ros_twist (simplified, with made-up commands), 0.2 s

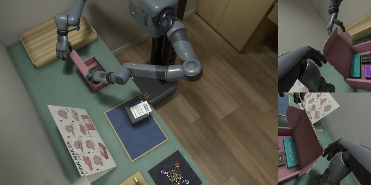R 594 -141 963, -2 -1 -100, 76 65 -2, 54, tips 17 12 124, 27 82 125, 6 82 125, -16 82 121. L 540 151 981, 24 -26 -94, -60 72 -35, 62, tips 17 -7 124, 27 -86 125, 6 -86 125, -13 -40 66. Base. Camera 685 800 2063, -25 -37 -90, -82 57 -1

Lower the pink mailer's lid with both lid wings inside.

right_twist: {linear: {x: -0.003, y: 0.007, z: -0.004}, angular: {x: 0.00, y: 0.00, z: 0.00}}
right_gripper: {position: 0.054}
right_thumb: {thumb_x: 0.000, thumb_y: 0.000, thumb_z: 0.000}
right_index: {index_x: 0.000, index_y: 0.000, index_z: 0.000}
right_middle: {middle_x: 0.000, middle_y: 0.000, middle_z: 0.000}
right_ring: {ring_x: 0.000, ring_y: 0.000, ring_z: 0.000}
left_twist: {linear: {x: 0.164, y: 0.024, z: 0.015}, angular: {x: 0.40, y: 0.40, z: 0.44}}
left_gripper: {position: 0.062}
left_thumb: {thumb_x: 0.000, thumb_y: 0.000, thumb_z: 0.000}
left_index: {index_x: 0.000, index_y: 0.000, index_z: 0.000}
left_middle: {middle_x: 0.000, middle_y: 0.000, middle_z: 0.000}
left_ring: {ring_x: 0.000, ring_y: 0.000, ring_z: 0.000}
cmd_vel: {linear: {x: 0.000, y: 0.000}, angular: {z: 0.00}}
